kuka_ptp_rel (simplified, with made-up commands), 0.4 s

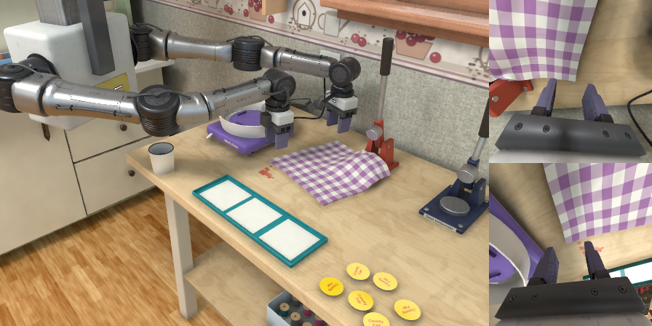R joints 82 -16 -74 41 70 -96 0, 597 152 855, 1 0 -100, 82 -57 0, 46. L joints 86 23 -82 31 83 -91 -117, 723 336 853, 0 0 -100, -82 57 0, 45. Torso joints 188. Base. Camera 1026 -811 1425, -41 74 -53, 88 48 -1

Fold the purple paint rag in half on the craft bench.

R: PTP_REL {A1 -3.78, A2 0.32, A3 -3.02, A4 -1.32, A5 -0.35, A6 4.53, A7 -2.35}
L: PTP_REL {A1 -4.25, A2 -0.63, A3 0.39, A4 -1.62, A5 -1.23, A6 4.60, A7 0.01}
SET_torso({t1 1.9})
